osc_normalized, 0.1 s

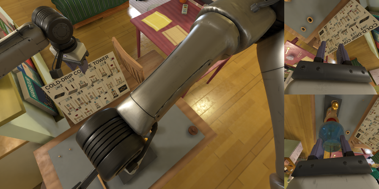R 261 19 458, 0 0 -100, 72 69 1, 47. L 600 129 416, 0 0 -100, 49 87 0, 33. Base. Head -15 63. Camera 221 -16 838, 43 -11 -89, -25 -97 0

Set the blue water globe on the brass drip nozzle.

[-0.001, 0.000, -0.015, 0.000, 0.000, 0.000, 0.14, 0.000, 0.000, 0.000, 0.000, 0.000, 0.000, 0.29, 0.000, 0.000, 0.000, 0.000, 0.000]
